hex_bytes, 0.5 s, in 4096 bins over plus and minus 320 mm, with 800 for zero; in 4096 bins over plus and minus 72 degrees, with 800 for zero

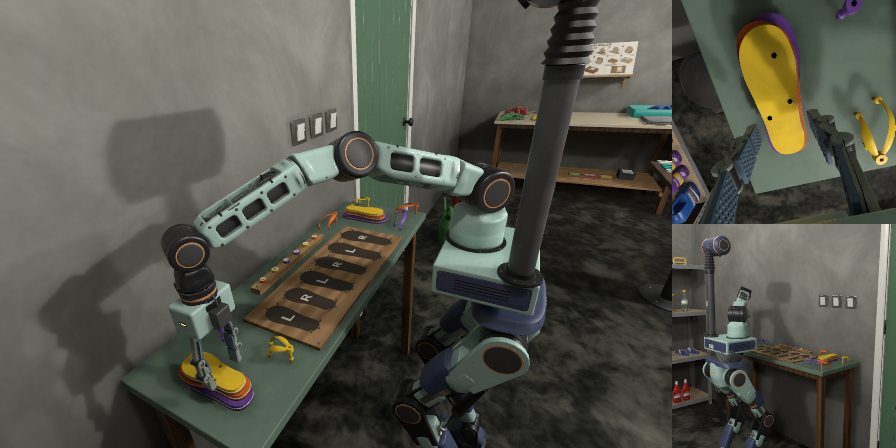R -265 552 499, 1 100 1, 45 -1 89, 61. Base. Camera 612, -2 44 90, 100 6 0

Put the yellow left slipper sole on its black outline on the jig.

7FD7FB8328008008008E7800800800
